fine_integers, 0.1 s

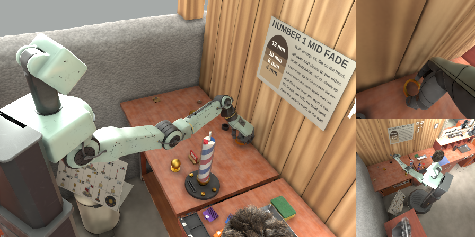R 815 -341 799, 14 1 -99, 5 -100 0, 35, tips 19 18 149, 20 90 150, 8 53 80, -13 50 72. Base. Camera -323 -575 1836, 68 37 -64, 51 -86 5
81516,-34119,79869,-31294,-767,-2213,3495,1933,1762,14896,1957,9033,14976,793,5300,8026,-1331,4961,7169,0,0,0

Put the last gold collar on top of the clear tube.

81520,-34126,80451,-31293,-768,-2179,1972,1936,2318,14865,1996,8566,14934,794,5316,8003,-1329,4977,7142,8,4,4
